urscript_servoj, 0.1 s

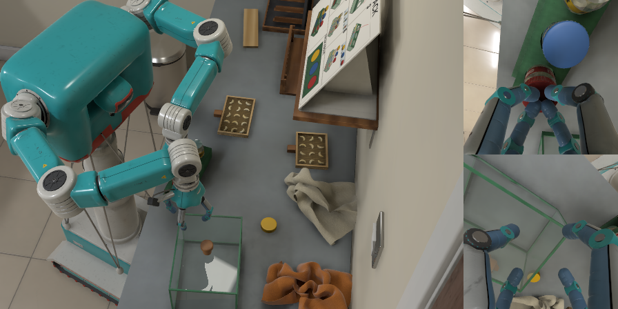R joints 90 50 -61 74 93 -105 -60, 546 -243 195, 0 0 -100, -25 97 0, 66, tips 0 -39 123, 40 0 123, 0 40 123, -40 0 123. L joints 106 13 -83 78 -75 81 163, 403 -83 103, -1 0 -100, 19 98 -1, 9, tips 0 15 122, 11 0 122, 0 -7 122, -9 0 122. Torso joints 403. Base. Camera 1062 -912 1419, -33 56 -76, 86 51 0
servoj([1.5640, 0.8739, -1.0578, 1.2991, 1.6289, -1.8353, -1.0519]) # right
rq_move(122) # right
set_thumb([0.000, -0.039, 0.123]) # right
set_index([0.040, 0.000, 0.123]) # right
set_middle([0.000, 0.040, 0.123]) # right
set_ring([-0.040, 0.000, 0.123]) # right
servoj([1.8519, 0.2282, -1.4500, 1.3528, -1.3139, 1.4194, 2.8483]) # left
rq_move(236) # left
set_thumb([0.000, 0.015, 0.122]) # left
set_index([0.011, 0.000, 0.122]) # left
set_middle([0.000, -0.007, 0.122]) # left
set_ring([-0.009, 0.000, 0.122]) # left
set_torso([0.403])
set_base([0.000, 0.000, 0.0000])

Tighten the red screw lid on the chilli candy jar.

servoj([1.5650, 0.8712, -1.0586, 1.2929, 1.6281, -1.8357, -1.0553]) # right
servoj([1.8430, 0.2259, -1.4575, 1.3498, -1.3185, 1.4147, 2.8449]) # left
rq_move(228) # left
set_thumb([0.000, 0.017, 0.124]) # left
set_index([0.016, 0.000, 0.124]) # left
set_middle([0.000, -0.012, 0.124]) # left
set_ring([-0.014, 0.000, 0.124]) # left
set_base([0.000, 0.000, -0.0001])
